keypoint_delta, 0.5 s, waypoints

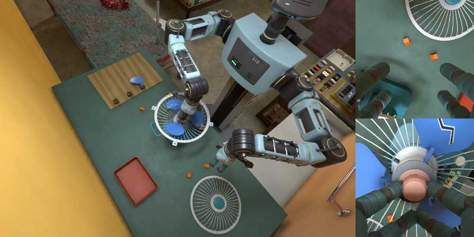R 126 727 375, 0 100 0, 49 0 87, 19, tips 18 -18 130, 19 18 130, -19 6 128, -19 -3 128. L 254 698 161, 0 100 -1, -57 0 -82, 55, tips 19 35 131, 19 -36 131, -19 -36 131, -19 36 131. Base. Camera 971, 10 89 43, 99 -11 0

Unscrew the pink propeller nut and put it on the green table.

R502500511522499510478499490t500530483i500456468m500464469r500535469 L482444554487500504510501496t500500500i500500500m500500500r500500500 B500500500
